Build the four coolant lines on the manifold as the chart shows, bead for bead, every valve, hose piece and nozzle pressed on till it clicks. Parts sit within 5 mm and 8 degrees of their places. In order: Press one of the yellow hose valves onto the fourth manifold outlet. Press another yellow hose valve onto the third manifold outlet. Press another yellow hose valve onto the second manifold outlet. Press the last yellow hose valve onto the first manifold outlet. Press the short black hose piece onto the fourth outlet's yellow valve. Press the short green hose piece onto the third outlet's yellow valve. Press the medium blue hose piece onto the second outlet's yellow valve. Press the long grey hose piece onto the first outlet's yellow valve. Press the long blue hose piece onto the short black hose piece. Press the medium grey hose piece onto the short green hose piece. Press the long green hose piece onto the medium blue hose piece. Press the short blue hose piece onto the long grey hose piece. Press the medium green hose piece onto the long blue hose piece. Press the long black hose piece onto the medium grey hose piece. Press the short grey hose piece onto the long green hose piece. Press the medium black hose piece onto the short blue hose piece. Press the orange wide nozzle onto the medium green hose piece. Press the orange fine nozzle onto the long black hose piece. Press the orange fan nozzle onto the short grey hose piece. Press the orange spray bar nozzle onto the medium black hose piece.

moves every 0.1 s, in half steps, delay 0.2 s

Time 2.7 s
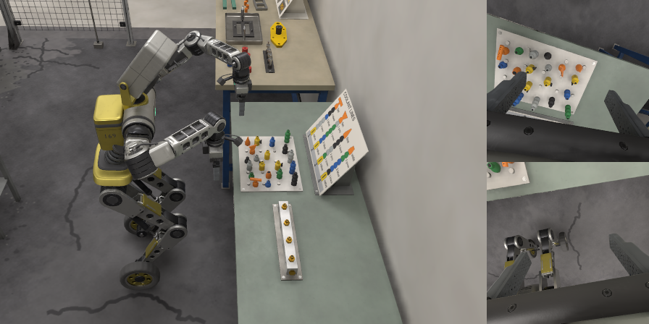C544 R479795546500600500513500401110e424744500 L501787632500600500487500599110e454744685

hold
R500494500 L500494500
R500482500e500482500 L500482500e500482500
R500464500e500464500 L500466500e500464500
R500452500e500454500 L500452500e500454500
R500448500e499452503 L500446500e499454498
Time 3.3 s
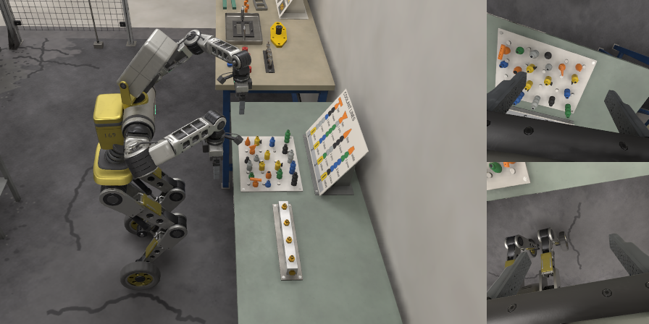C544 R479792546500600500513500401110e424743500 L502784632500600500488500599110e454742685

R500452500e498456501 L500452500e499456498
R500458500e500460500 L500460500e500458500
R500462500e502460499 L500462500e501460502
R500470500e501462497 L500470500e502462504
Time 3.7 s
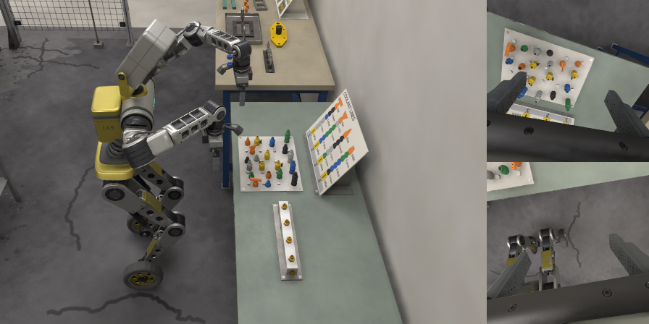C544 R479780546500600500513500401110e424731500 L501772632500600500488500599110e453730684

R500486500e501478497 L500486500e502476504
hold
L500500500
hold
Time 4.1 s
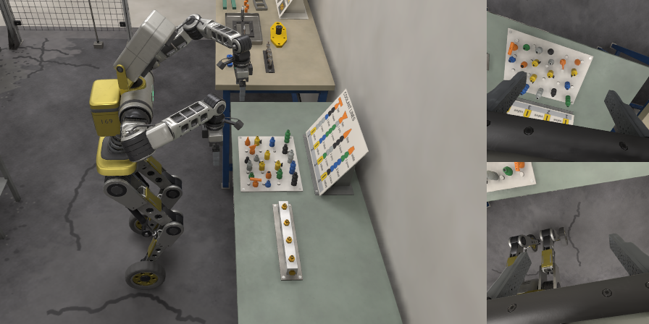C544 R479776546500600500513500401110e424726500 L501768632500600500488500599110e454725685

hold
hold
B500500498
B500500493
B500500487
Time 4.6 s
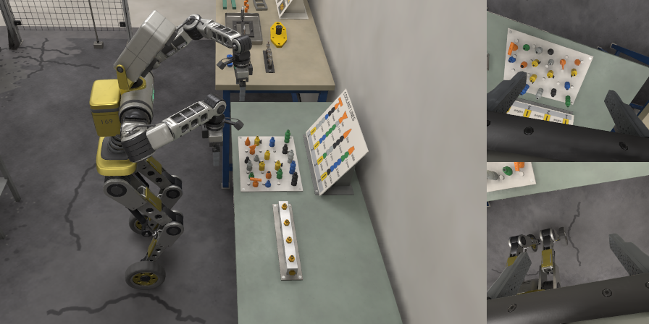C544 R479776546500600500513500401110e424726500 L501768632500600500488500599110e454725685

B500500481
B500500476
B500500471
R499500498 B500500465
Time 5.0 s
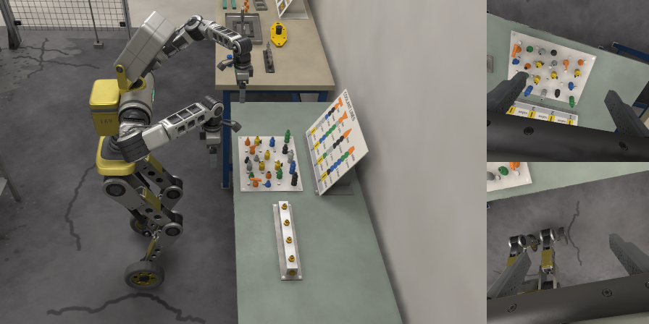C544 R476776542500600500508500400110e418726498 L502768627500600500492500600110e457725681

L501500497 B500500460
B500500455
B500500451
B500500446
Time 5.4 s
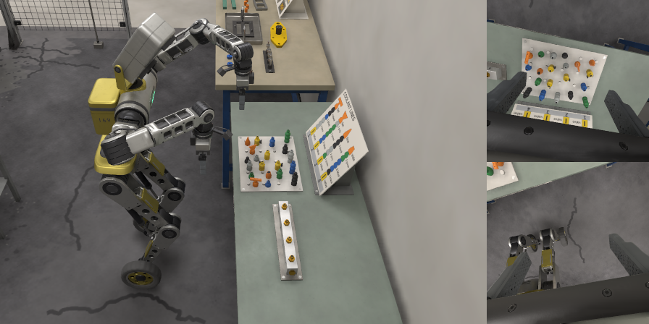C544 R467776533500600500497500400110e404726495 L503768614500600500503500600110e465725672

B500500442
B500500438
B500500434
R498500501 B500500430
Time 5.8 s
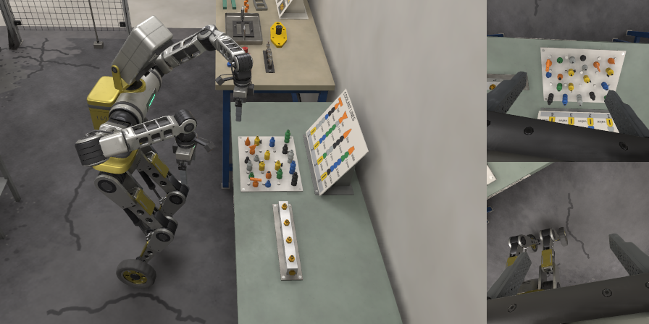C544 R455776522500600500483500401110e389726494 L502768597500600500517500599110e471725662

B500500427
B500500424
B500500422
R499500498 B500500420
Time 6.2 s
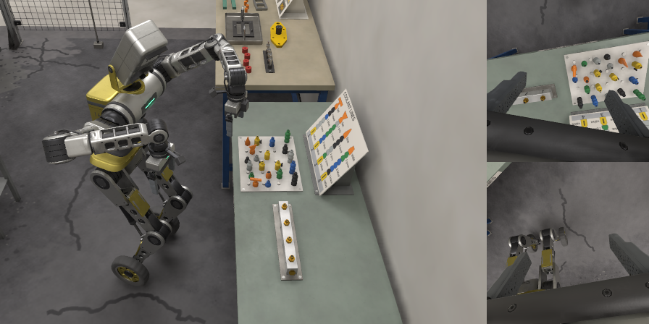C544 R431776508500600500461500408110e357726497 L495768571500600500540500592110e481725638

B500500418
L499500498 B500500416
B500500415
B500500414
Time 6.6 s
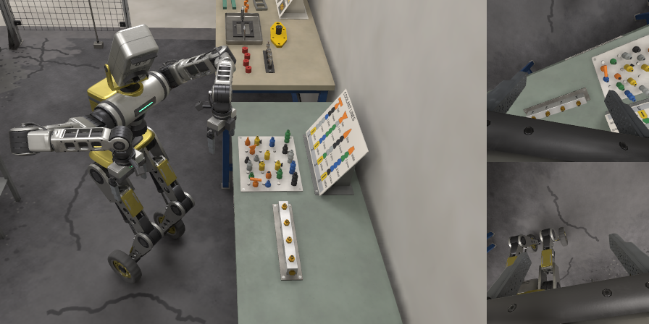C544 R404776501500600500439500420110e329726508 L481768546500600500561500579110e484725614

B500500413
B500500413
B500500414
B500500414
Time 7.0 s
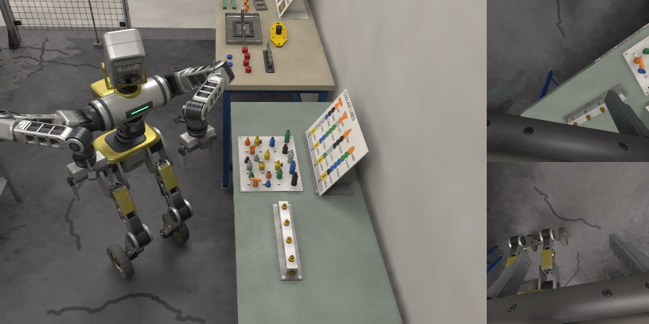C544 R374776500500600500421500439110e303726527 L460768524500600500579500561110e480725588

B500500415
B500500417
B500500419
B500500420
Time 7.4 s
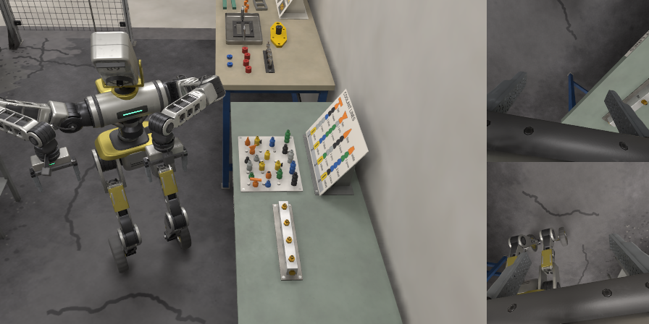C544 R345776507500600500408500461110e284726551 L434768508500600500592500539110e471725565

B500500423
B500500426
L501500502 B500500429
B500500432
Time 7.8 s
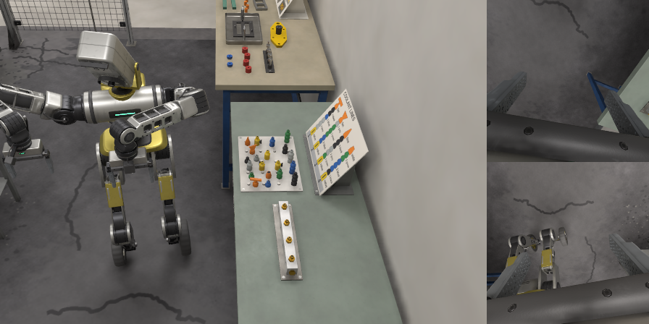C544 R324776518500600500402500481110e274726570 L411768500500600500598500519110e461725551

B500500435
B500500439
R502500499 B500500444
L502500499 B500500449
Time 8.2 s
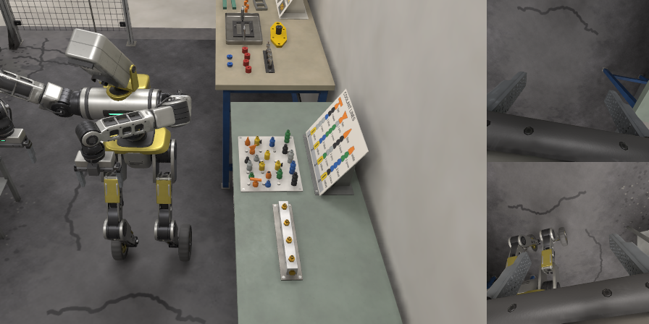C544 R305776533500600500400500502110e267726594 L387768498500600500600500498110e446725537

B500500453
B500500457
B500500462
B500500468
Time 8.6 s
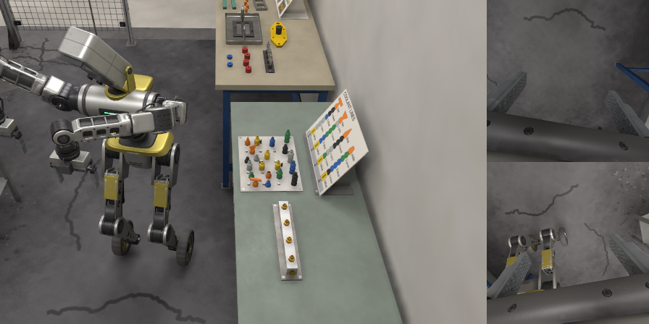C544 R294776546500600500402500517110e266726613 L369768499500600500598500482110e434725529

B500500474
B500500479
R502500499 L502500499 B500500484
B500500490
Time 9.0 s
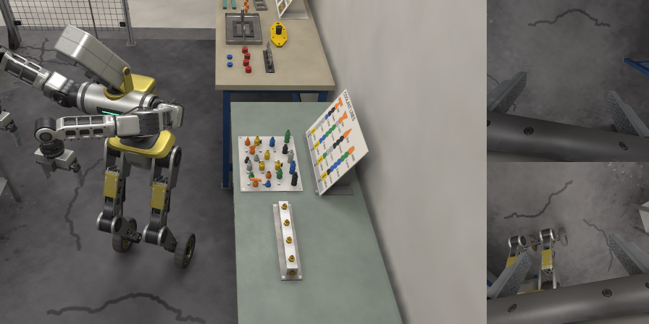C544 R287776556500600500404500527110e266726625 L357768501500600500596500472110e425725525

B500500495
B501500502
B505500509
R499500498 B509500517
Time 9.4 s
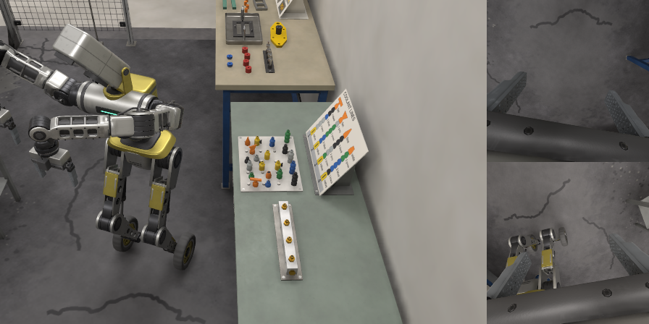C544 R286776559500600500405500530110e267726629 L354768502500600500595500469110e422725523

B513500525
R501500497 L502500499 B516501533
B520501539
B523501546
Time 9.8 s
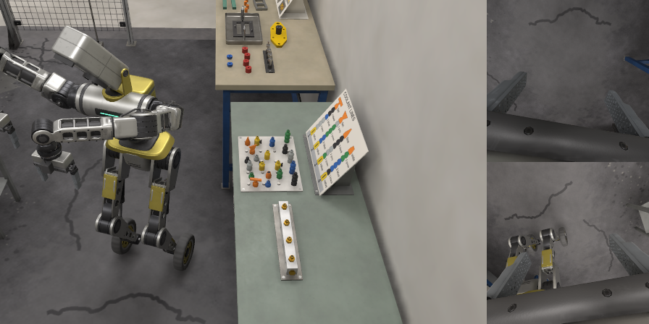C544 R287776551500600500403500526110e265726620 L358768498500600500596500474110e425725522

R501500497 B526501553
B529501559
L502500499 B532502564
B534502568
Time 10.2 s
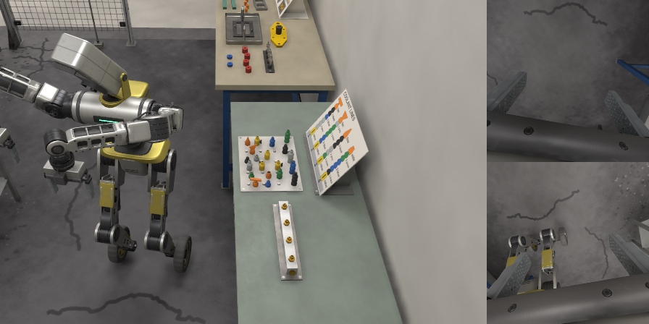C544 R294776529500600500401500513110e263726594 L372768486500600500599500487110e435725519

B536503573
L503500501 B538503577
R502500499 B540503579
B541503581
